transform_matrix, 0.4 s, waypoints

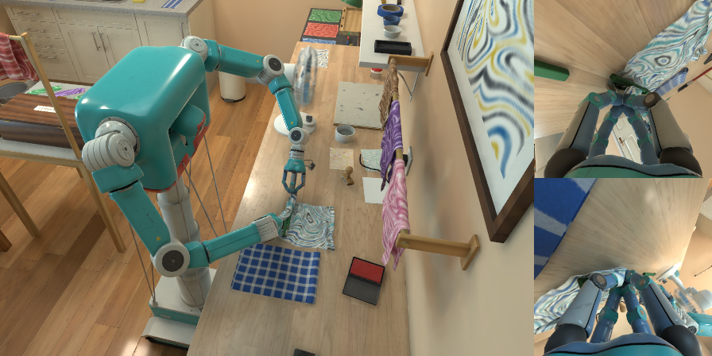R 407 -47 953, -1 71 -71, 0 71 71, 0, tips 0 -8 125, 6 0 126, 0 4 127, -7 0 128. L 443 119 960, 2 -67 -74, 100 2 0, 0, tips 0 7 121, 8 0 121, 0 -6 119, -5 0 119. Base. Camera 582 -909 2011, -16 71 -69, 98 22 -1
right matrix: -1.000 0.000 -0.008 0.407 -0.005 0.708 0.706 -0.047 0.006 0.706 -0.708 0.953; gripper: 0.000; thumb: 0.000 -0.008 0.125; index: 0.006 0.000 0.126; middle: 0.000 0.004 0.127; ring: -0.007 0.000 0.128
left matrix: -0.015 1.000 0.019 0.443 0.744 0.024 -0.668 0.119 -0.668 0.004 -0.744 0.960; gripper: 0.000; thumb: 0.000 0.007 0.121; index: 0.008 0.000 0.121; middle: 0.000 -0.006 0.119; ring: -0.005 0.000 0.119
base: 0.000 0.000 0.000

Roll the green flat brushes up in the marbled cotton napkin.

right matrix: -1.000 0.001 -0.008 0.408 -0.005 0.708 0.706 -0.047 0.006 0.706 -0.708 0.953; thumb: 0.000 0.008 0.116; index: -0.016 0.000 0.112; middle: 0.000 -0.020 0.112; ring: 0.020 0.000 0.113
left matrix: -0.006 1.000 0.018 0.433 0.747 0.017 -0.665 0.124 -0.665 0.009 -0.747 0.962; thumb: 0.000 0.000 0.117; index: -0.003 0.000 0.114; middle: 0.000 0.003 0.114; ring: 0.003 0.000 0.114
